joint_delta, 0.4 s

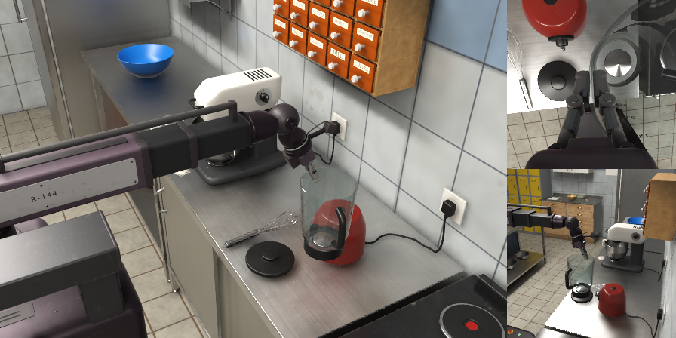R joints 89 83 112 -7 -64 5, 39 -762 352, -10 -44 -89, -99 6 8, 3. Torso joints 927. Camera -845 -122 1074, 74 -39 -54, -47 -88 0

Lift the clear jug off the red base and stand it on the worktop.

R497500500488500504498 T452
